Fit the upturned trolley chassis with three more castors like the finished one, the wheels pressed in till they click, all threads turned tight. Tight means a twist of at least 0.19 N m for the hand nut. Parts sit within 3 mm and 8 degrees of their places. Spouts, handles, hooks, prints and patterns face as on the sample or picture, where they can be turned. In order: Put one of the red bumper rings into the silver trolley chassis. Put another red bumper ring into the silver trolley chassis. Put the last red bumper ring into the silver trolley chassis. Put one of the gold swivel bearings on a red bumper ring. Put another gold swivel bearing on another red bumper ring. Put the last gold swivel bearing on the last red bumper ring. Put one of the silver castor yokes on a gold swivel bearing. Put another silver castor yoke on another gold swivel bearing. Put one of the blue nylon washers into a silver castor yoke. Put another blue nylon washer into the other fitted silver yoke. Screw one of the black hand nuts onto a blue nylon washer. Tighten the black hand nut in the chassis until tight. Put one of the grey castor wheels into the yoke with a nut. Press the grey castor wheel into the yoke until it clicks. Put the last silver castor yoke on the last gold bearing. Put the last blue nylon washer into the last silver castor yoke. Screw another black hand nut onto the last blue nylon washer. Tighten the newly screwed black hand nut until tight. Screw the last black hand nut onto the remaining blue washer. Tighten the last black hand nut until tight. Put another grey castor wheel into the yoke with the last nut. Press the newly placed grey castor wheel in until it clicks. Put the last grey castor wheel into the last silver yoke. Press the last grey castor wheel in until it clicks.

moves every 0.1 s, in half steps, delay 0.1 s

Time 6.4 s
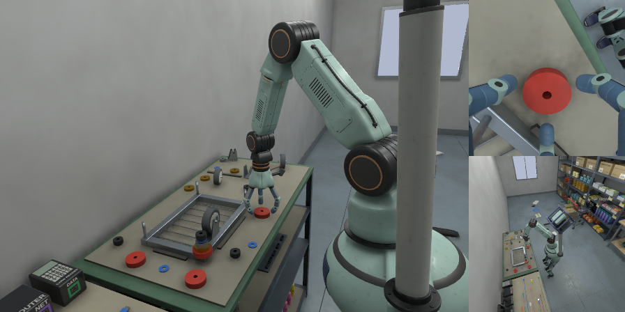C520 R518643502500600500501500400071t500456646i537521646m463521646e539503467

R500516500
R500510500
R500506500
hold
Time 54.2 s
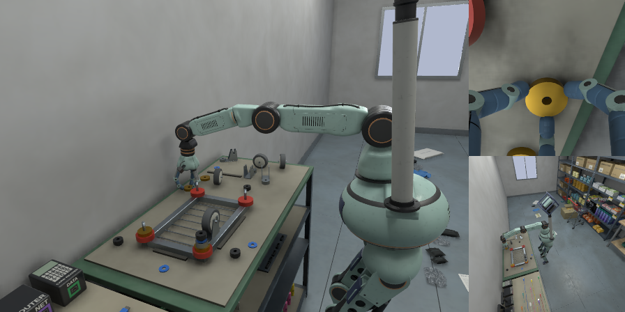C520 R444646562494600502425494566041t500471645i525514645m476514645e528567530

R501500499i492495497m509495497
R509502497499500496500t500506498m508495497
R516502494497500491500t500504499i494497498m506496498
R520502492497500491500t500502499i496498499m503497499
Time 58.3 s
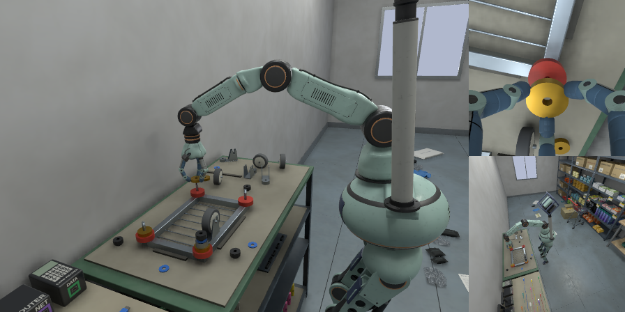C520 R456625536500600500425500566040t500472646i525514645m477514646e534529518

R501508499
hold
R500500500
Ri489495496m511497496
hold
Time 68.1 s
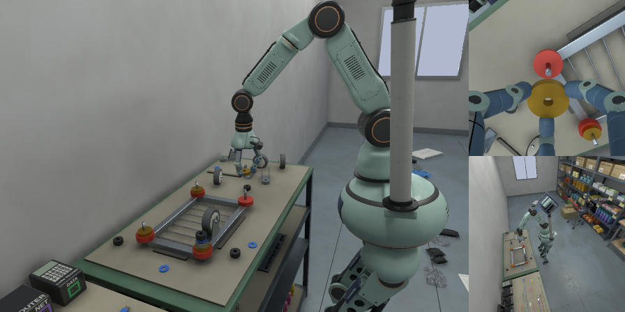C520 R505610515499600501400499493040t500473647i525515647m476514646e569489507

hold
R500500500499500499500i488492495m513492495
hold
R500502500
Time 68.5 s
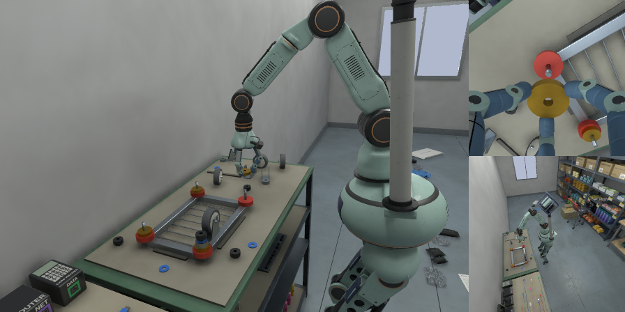C520 R505610514500600500400500492040t500473647i525515647m476514646e569489508

R499516499
R499536499
R499550499
R499554499501500501500
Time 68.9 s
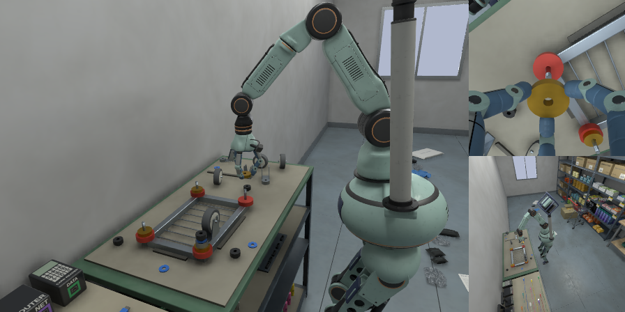C520 R505614514500600500400500492040t500473647i525515647m476514646e566491508

R500546500
R500530500
R500518500
R503514500
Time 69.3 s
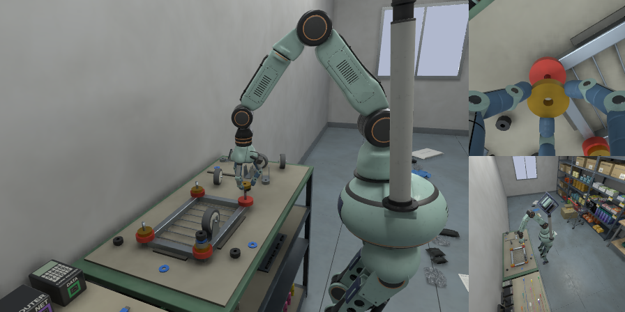C520 R504624514500600500400500492040t500473647i525515647m476514646e560495508

R500510500
R500508500
R500504500
hold
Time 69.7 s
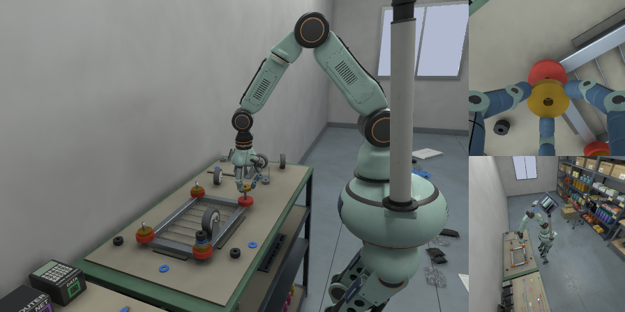C520 R504626514500600500400500492040t500473647i525515647m476514646e558496509

R500500500
hold
R500502500
R500512500
R500524500
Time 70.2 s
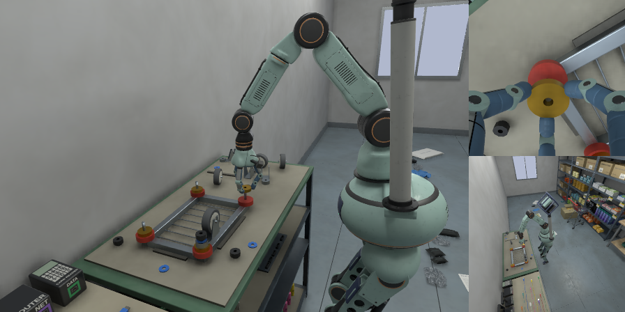C520 R504627514500600500400500492040t500473647i525515647m476514646e558497509

R500536500
R500540500
R500530500
R501516499
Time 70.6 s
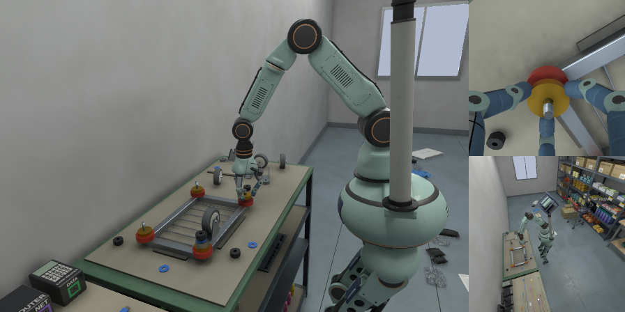C520 R504635514500600500400500492040t500473647i525515647m476514646e554500509

hold
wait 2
Rt500505498i494496498m506496498
R500498500t500499500i500499500m501500500
Rt500498500i502501500m498501500
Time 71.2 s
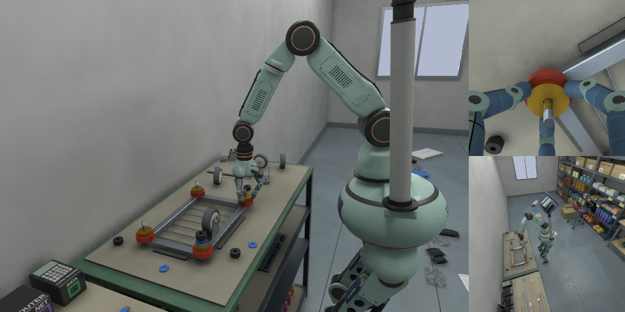C520 R504636514500600500400500492041t500473647i526515647m476514647e552501509

R500494500t500496500i503502500m497502500
R500476500t500492500i506504500m494503500
R501456501i505503500
R504434510500498500500i502501500
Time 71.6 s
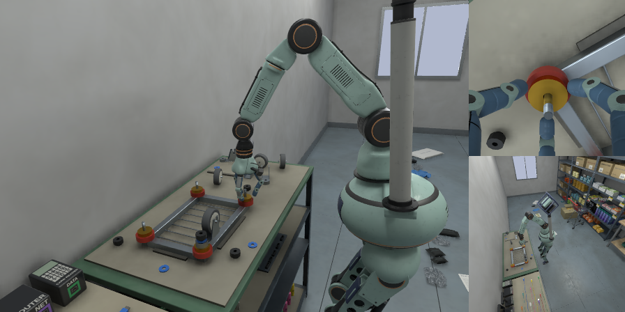C520 R504633514499600500400499492052t500466647i530518647m471517647e554500509

R509426524500496500500t500499500
R521454552500492500500
R531490578499486499500
R536514589500484497500
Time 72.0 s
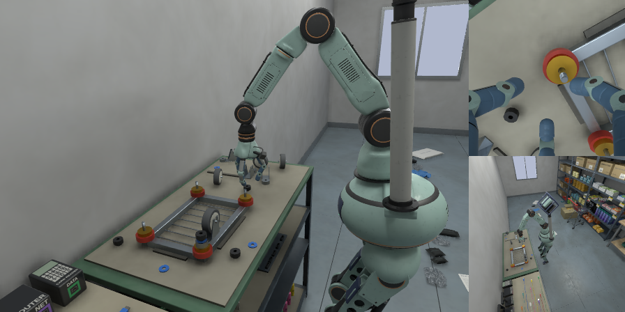C520 R508621522499600500401499487056t500464647i531518647m469518647e563493511

R538522588501484499500
R536526586500484500500
R536526586500484500500
R536526589501484499500
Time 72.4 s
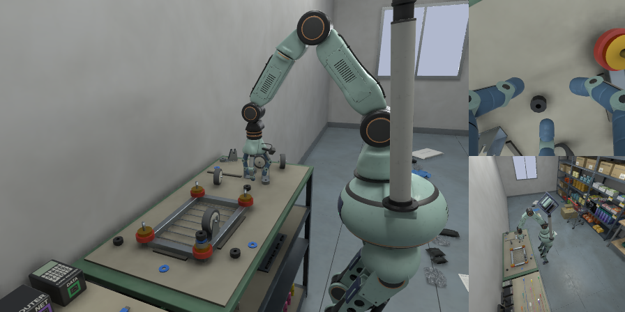C520 R516626541500600499403500475056t500464647i531518647m469518647e564494519

R536526589503484500500
R536526586503484500500
R536526583501484499500
R527520568500486500500
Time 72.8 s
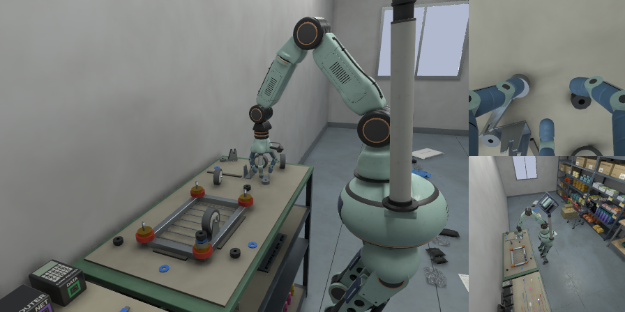C520 R524632560500600500407500464056t500464647i531518647m469518647e565498530

R521516549500490500500
R510508526
hold
R500500500503500500500
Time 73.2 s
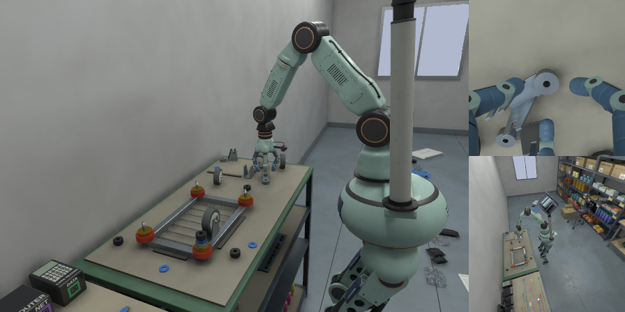C520 R528634569500600499409500458056t500464647i531518647m469518647e565501537

hold
hold
R500512500500498500500t500501500i499499500m502499500
R499526501t500507498i492495497m509495497
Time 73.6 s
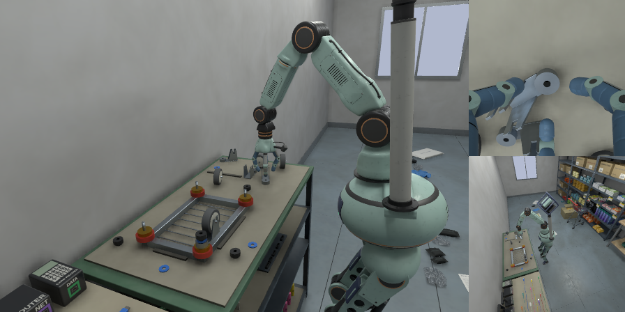C520 R528634569500600500409500458056t500464647i531518647m469518647e565500536

R499538501500496500500t500501500i498499500m502499500
R499540499t500500501
R499534499500498500500t500498501m497502501
R500524500
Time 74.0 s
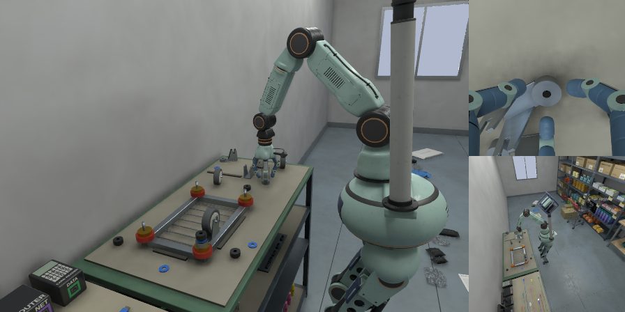C520 R528642569500600500410500456050t500466647i528516647m472516647e561505539

R501516501
R500510500
R500504500
hold
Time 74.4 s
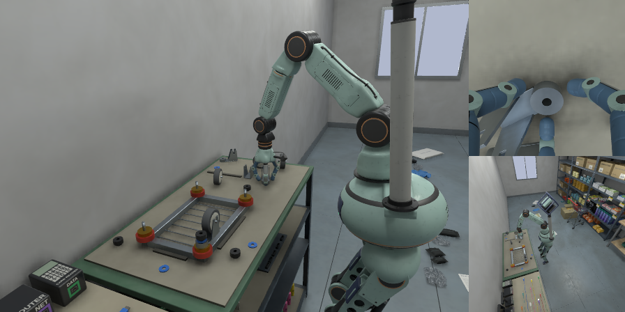C520 R528646569500600500410500456051t500466647i529517647m471517647e559507541

hold
Rt500513500i489494500m510494500
hold
Rt500513500i489494500m511494500
Rt500503498i496497498m504498498
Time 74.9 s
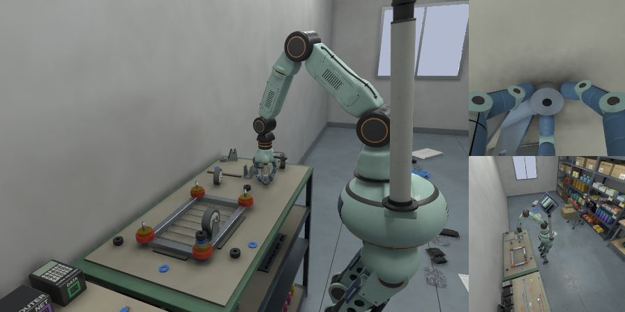C520 R528646569500600500410500456034t500476647i521513647m478513647e559508541

Rt500509495i488492493m512493494
R500502500t500513493i482489489m517490490
Ri483490491m516491492
hold
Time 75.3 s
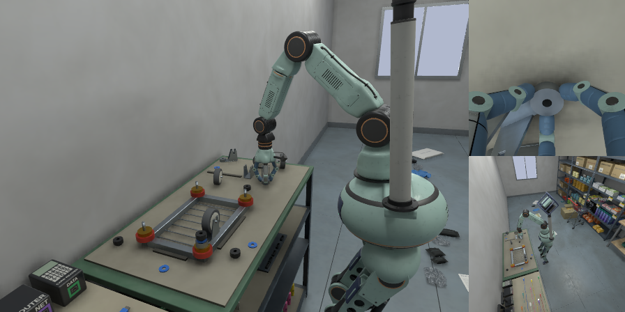C520 R528646569500600500410500456031t500477646i520512646m480512646e559508541

Ri484490492
hold
hold
R499486499
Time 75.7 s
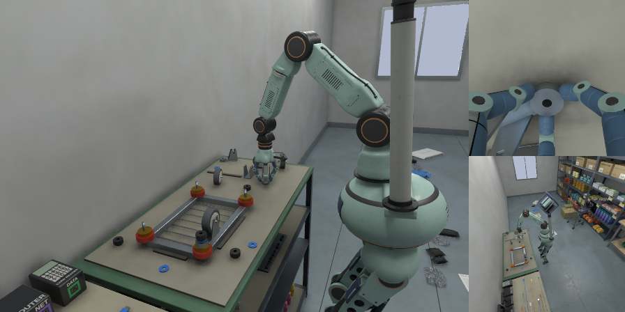C520 R528646569500600500410500456031t500477646i520512646m479511646e559508541

R496468498
R486450494500502500500
R471436486500504500500
R449428477500508500500t500515493i483488490m518491490
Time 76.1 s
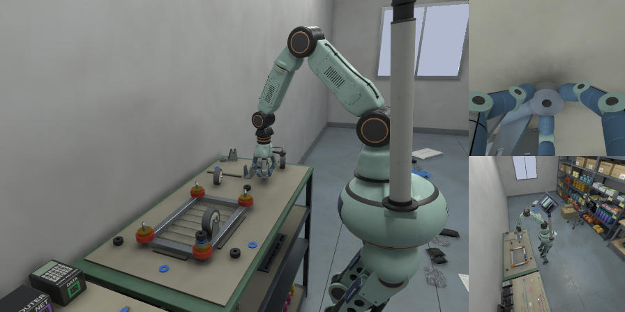C520 R526638568500600500410500457031t500477646i520512646m479511646e562504538

R429430468500510500500t500516492i481487489m520489489
R415446459500512500500t500518491i479486487m523488487
R407464455500514500500
R401472455500514500500
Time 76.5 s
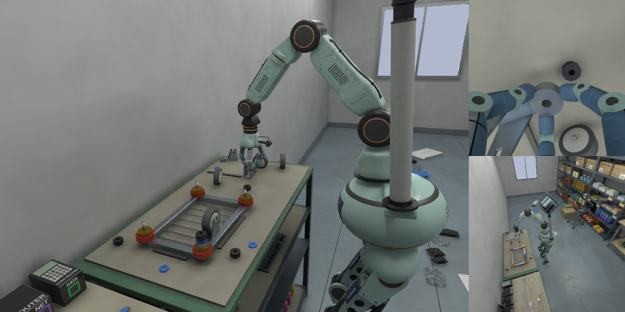C520 R510625561500600500407500464030t500477646i519511646m480511646e562500530

R401476455500514500500i479486488
R401478452500516500500
R400478451500516500500
R401478452501514501500
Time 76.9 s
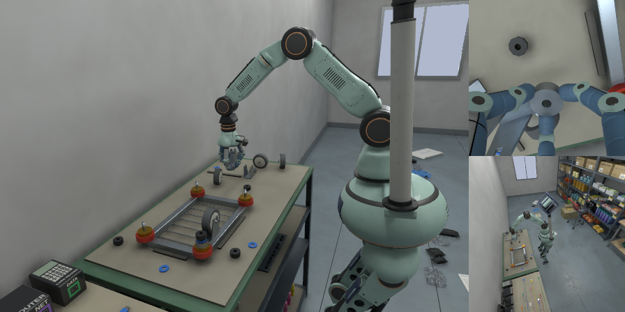C520 R488620551501600500403501475030t500477646i519511646m480511646e553505525

R403478454500514503500
R400478454500514503500
R404478455500514500500
R422482463500512500500
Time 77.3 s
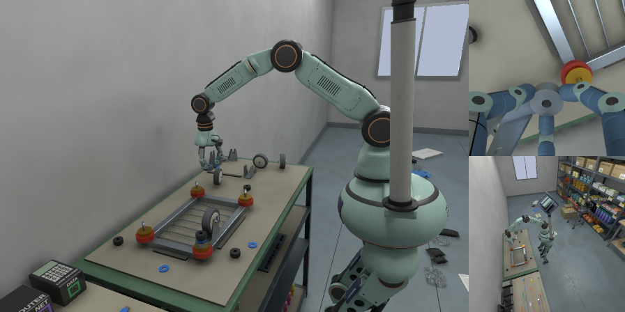C520 R466615541501600500401501486030t500477646i519512646m480511646e543514521

R446488474500508503500
R471492486500504503500
hold
hold
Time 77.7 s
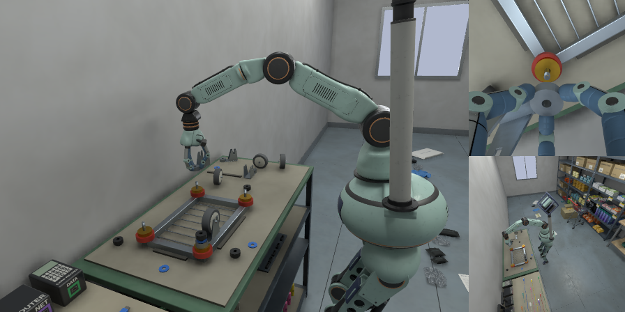C520 R456612536500600500400500491030t500477646i519512646m480511646e536523518

hold
R500512500504496499500
R500526500506492497500i480485488
R500536497506490497500
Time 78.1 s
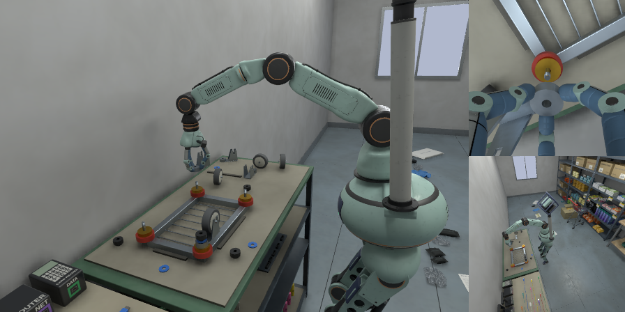C520 R456614536501600501401501489030t500477646i519512646m480511646e536523518

R500538497506490497500
R501536499
R501528499
R501518501
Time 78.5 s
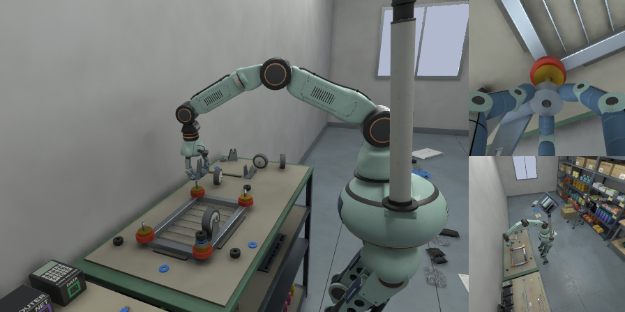C520 R456623536502600504401503484030t500477646i519511646m480511646e534527517

R500512500
R500508500
R500508500
hold
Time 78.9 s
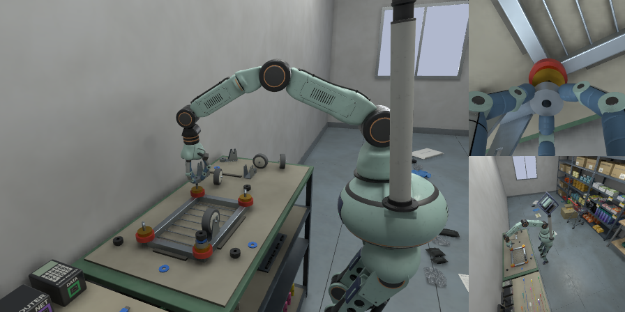C520 R456626536502600504401503484030t500477646i519511646m480511646e533529517

hold
hold
hold
R500506500
R500516500
